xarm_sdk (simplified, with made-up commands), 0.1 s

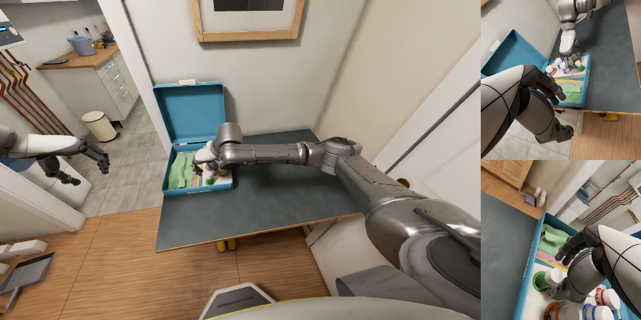R 586 34 106, 9 -4 -99, 36 93 0, 46, tips 13 20 134, 26 81 136, 7 81 135, -11 43 71. L 490 337 284, 0 0 -100, -55 83 0, 48, tips 13 -19 134, 25 -83 135, 7 -83 135, -11 -83 131. Base. Head -12 46. Camera 134 -14 631, 68 -14 -72, -20 -98 0
right.set_servo_cartesian([586.4, 34.2, 106.0, -179.9, 5.9, 158.8])
right.set_gripper_position(373)
right.move_thumb(13.5, 19.6, 134.3)
right.move_index(25.6, 81.5, 135.6)
right.move_middle(7.3, 81.3, 135.2)
right.move_ring(-10.6, 43.4, 71.2)
left.set_servo_cartesian([490.0, 337.3, 284.3, 179.9, -0.1, -146.4])
left.set_gripper_position(394)
left.move_thumb(13.3, -18.6, 134.3)
left.move_index(24.6, -82.9, 135.2)
left.move_middle(6.5, -82.7, 135.0)
left.move_ring(-11.4, -83.0, 131.3)
base.move(0.0, 0.0, 0.0)
head.move(-11.6, 45.8)

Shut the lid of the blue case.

right.set_servo_cartesian([588.4, 34.0, 141.8, -180.0, 6.9, 159.8])
right.set_gripper_position(377)
right.move_thumb(13.6, 19.7, 134.4)
right.move_index(25.6, 81.1, 135.5)
right.move_ring(-10.6, 43.8, 70.6)
left.set_servo_cartesian([489.9, 337.2, 284.3, 179.9, 0.0, -146.4])
left.move_thumb(13.2, -18.6, 134.3)
left.move_middle(6.5, -82.5, 135.0)
left.move_ring(-11.4, -83.0, 131.2)
base.move(-0.1, 0.0, 0.0)
